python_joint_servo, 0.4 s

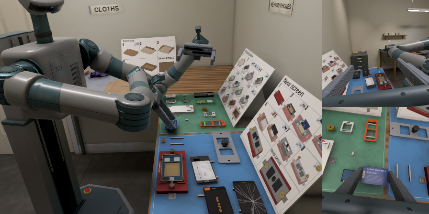R joints 81 4 -92 117 -131 98 100, 527 110 42, 51 9 -85, 18 -98 0, 75. L joints 47 27 -1 94 -68 88 -33, 627 175 312, 4 -100 -7, -99 -5 12, 128. Torso joints 637. Camera 770 -853 576, -26 87 -42, 96 26 -7
right.servo_j([1.407, 0.071, -1.613, 2.048, -2.285, 1.715, 1.753])
right.gripper.move(0.075)
left.servo_j([0.820, 0.471, -0.026, 1.638, -1.179, 1.545, -0.581])
left.gripper.move(0.128)
torso.move(0.637)

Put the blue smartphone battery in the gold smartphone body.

right.servo_j([1.482, 0.253, -1.536, 2.178, -2.186, 1.708, 1.679])
right.gripper.move(0.069)
left.servo_j([0.822, 0.471, -0.027, 1.639, -1.180, 1.544, -0.579])
